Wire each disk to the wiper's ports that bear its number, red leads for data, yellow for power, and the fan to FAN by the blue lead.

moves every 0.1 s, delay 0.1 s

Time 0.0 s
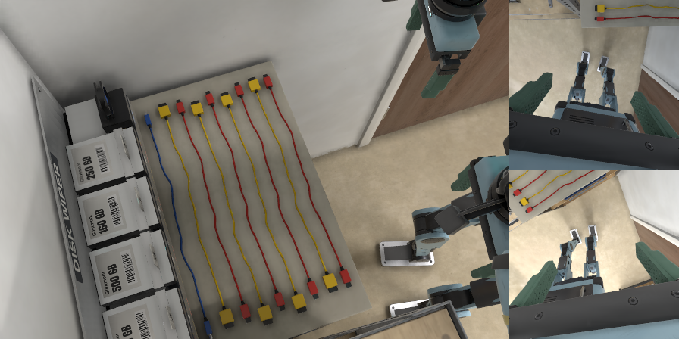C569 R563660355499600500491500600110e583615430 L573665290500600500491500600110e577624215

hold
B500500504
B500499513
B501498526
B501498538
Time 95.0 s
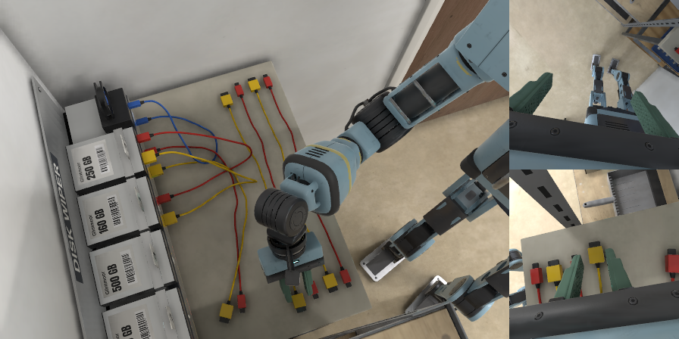C569 R522748277519582446406501467032e564723360 L620665231500600500433500574110e679631188

hold
R500500500500500500497
R500502499500501500497
R500505497
R500510496500502500500
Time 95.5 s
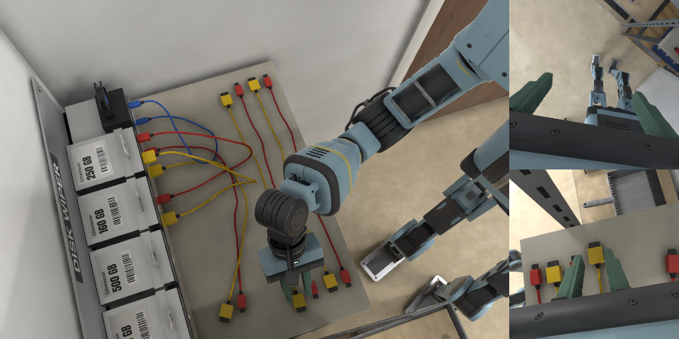C569 R522748277519582445405501468029e564723360 L620665231500600500433500574110e679631188

R499512495
R500512496500501501500
R500510497500501501500
R501507499
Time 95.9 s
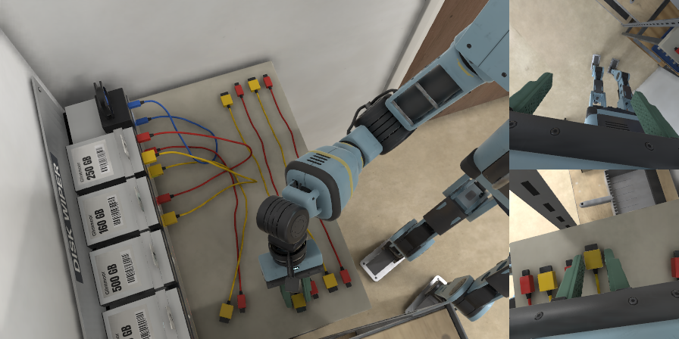C569 R522752275517582445405500470029e566724360 L620665231500600500433500574110e679631188

R501508499
hold
hold
hold
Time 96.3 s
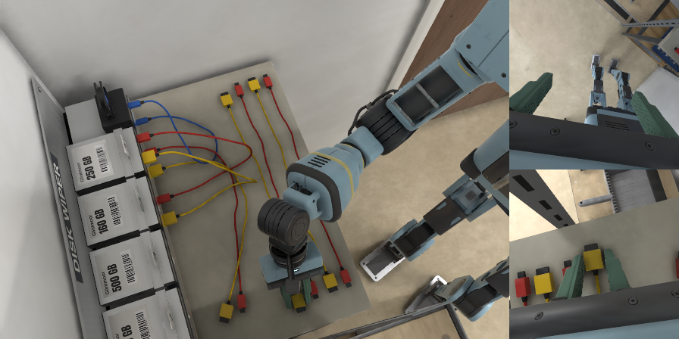C569 R522755275517582445405500470029e566724360 L619665231500600500433500574110e679631188

hold
R500500500500500500471
hold
hold
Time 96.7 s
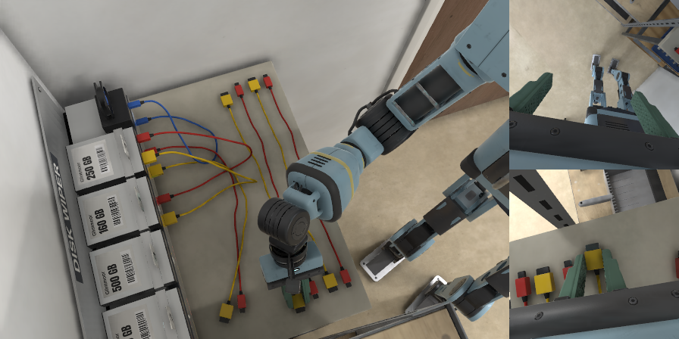C569 R522755275517582445405500470023e566724360 L619665231500600500433500574110e679631188

hold
R500499500
R499495500
R499488500500502500500
R496478501500508500500
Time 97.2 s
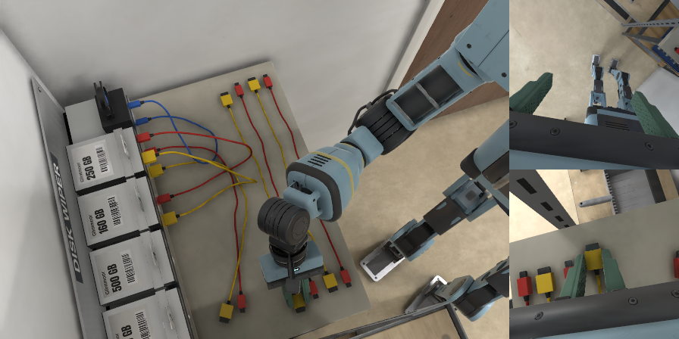C569 R522753275517582445404500471023e566724360 L619665231500600500433500574110e679631188

R492470501500514500500e504502495
R489464502500522500500e507503491
R485462503500530500500
R483463504500533500500
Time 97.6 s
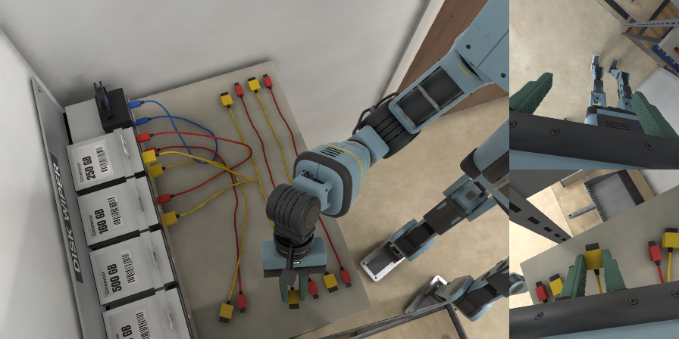C569 R518739276501582443400500497023e568725358 L619665231500600500433500574110e679631188

R483468505500533500500
R483476505500534500500
R483484506501534500500
R484490507501534500500
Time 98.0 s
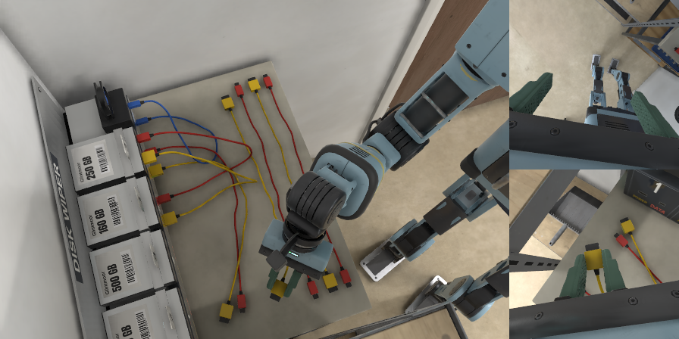C569 R510727278474582450412500547023e571725351 L620665231500600500433500574110e679631188

R484495508500534500500e513499478
R483499509500534500500
R480500510500532501500
R473501513501525501500
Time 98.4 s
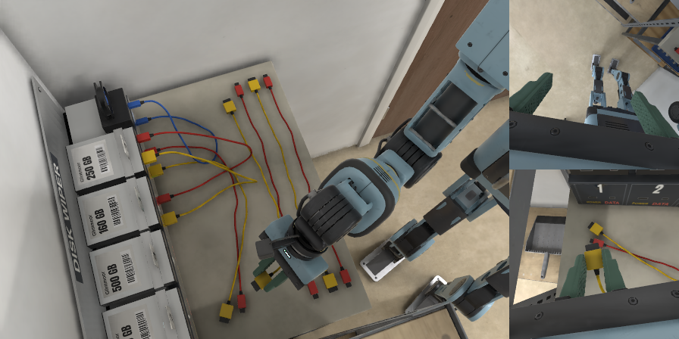C569 R503725282453583469446501584022e576725342 L620665231500600500433500574110e679631188

R466503516501518500500
R461513517500510500500
R460525516
R465538513
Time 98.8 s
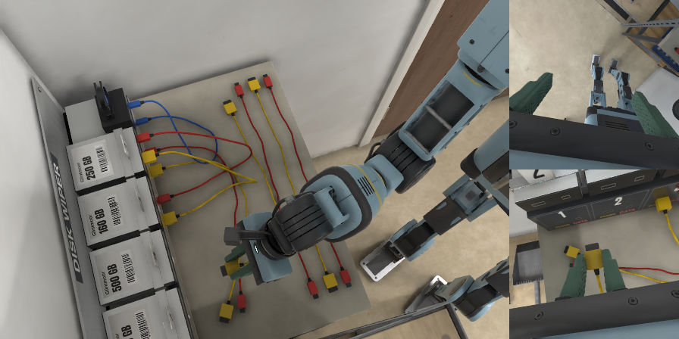C569 R488729288447583482468500595022e571722339 L619665231500600500433500574110e679631188

R471545509
R475539505500500500500
R478527501
R483516498
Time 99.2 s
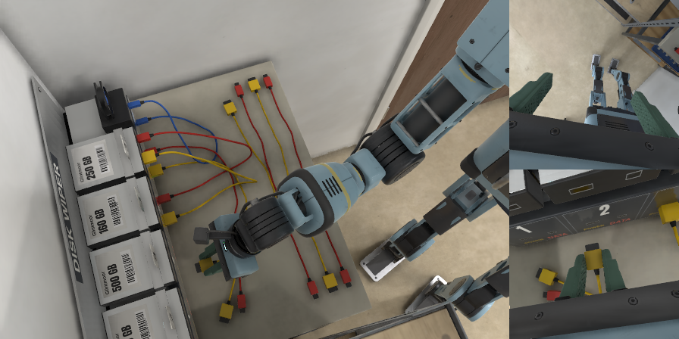C569 R475746291447583482468500595022e567722343 L619665231500600500433500574110e679631188

R489508497
hold
R499500500
hold
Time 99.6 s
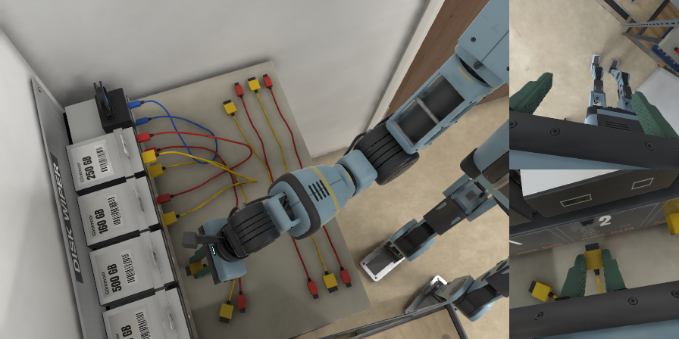C569 R471749290447583482468500595022e563720342 L620665231500600500433500574110e679631188

hold
R498498500499500501500
R496496500
R495496500
R495498500
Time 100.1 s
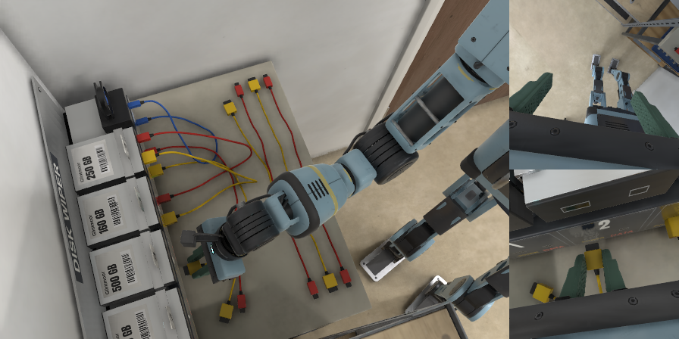C569 R470748290446582481468501595022e563720342 L620665231500600500433500574110e679631188

R494501499
R493502499
R492502498
R491501497
